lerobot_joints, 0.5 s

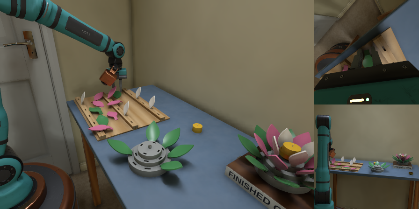R joints -13 4 114 1 61 131, 642 137 22, 0 1 -100, 88 -48 0, 26. Camera 204 -792 406, 56 71 -42, 79 -61 2
{"j1.pos": -13.0, "j2.pos": 4.3, "j3.pos": 114.1, "j4.pos": 0.7, "j5.pos": 61.1, "j6.pos": 131.1, "grip.pos": 23}

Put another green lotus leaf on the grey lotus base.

{"j1.pos": -6.1, "j2.pos": -2.1, "j3.pos": 117.4, "j4.pos": 13.1, "j5.pos": 57.7, "j6.pos": 118.2, "grip.pos": 53}
